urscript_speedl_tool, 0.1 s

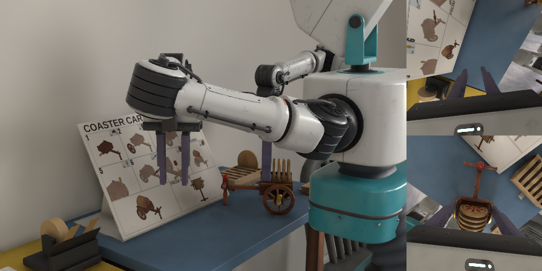R 172 386 1335, -1 100 0, 14 0 99, 104. L -70 344 1122, 0 100 0, 99 0 -15, 40. Camera 492, 0 21 98, 100 1 0

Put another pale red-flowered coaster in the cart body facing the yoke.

speedl(in_tool([0.000, 0.000, -0.010, 0.00, 0.00, 0.00]), a=5) # right
rq_move(41) # right
speedl(in_tool([0.000, 0.000, 0.000, 0.00, 0.00, 0.00]), a=5) # left
rq_move(176) # left
